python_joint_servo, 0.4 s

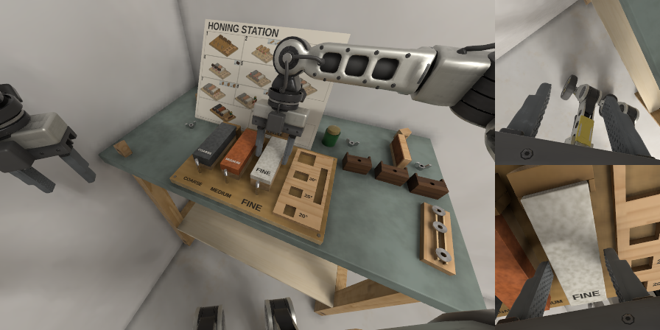R joints 92 31 -93 91 -73 88 -91, 429 -94 65, -23 13 -97, -49 -87 0, 58. L joints 124 74 -116 123 -79 91 -119, 350 309 112, 0 0 -100, 26 -97 0, 58. Torso joints 392. Base. Head -5 48. Camera 118 -7 383, 66 -6 -75, -9 -100 0
right.servo_j([1.611, 0.548, -1.624, 1.593, -1.271, 1.541, -1.595])
right.gripper.move(0.058)
left.servo_j([2.162, 1.296, -2.029, 2.139, -1.383, 1.582, -2.073])
left.gripper.move(0.058)
torso.move(0.392)
base.move(0.000, 0.000, 0.000)
head.move(-0.087, 0.843)

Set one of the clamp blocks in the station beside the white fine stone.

right.servo_j([1.686, 0.689, -1.637, 1.684, -1.275, 1.591, -1.669])
right.gripper.move(0.062)
left.servo_j([2.163, 1.296, -2.028, 2.138, -1.382, 1.583, -2.073])
